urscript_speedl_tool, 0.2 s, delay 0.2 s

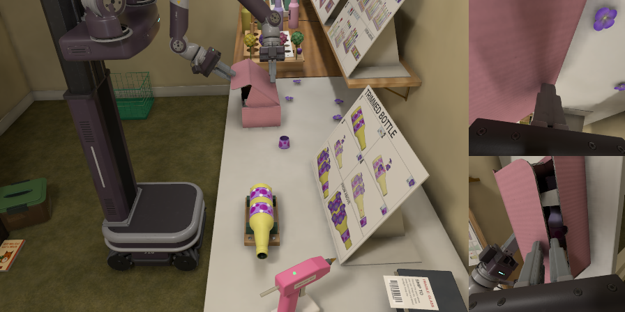R -47 623 1416, 81 59 -3, -59 81 1, 14. L 111 652 1423, -1 84 -54, 100 0 -3, 0. Base. Camera 777, -3 57 82, 100 5 0

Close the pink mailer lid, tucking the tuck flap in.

speedl(in_tool([-0.001, 0.001, 0.015, 0.25, -0.06, -0.07]), a=5) # right
rq_move(218) # right
speedl(in_tool([0.017, 0.010, 0.007, -0.04, 0.00, -0.07]), a=5) # left
rq_move(255) # left
set_base([0.000, 0.000, 0.00])
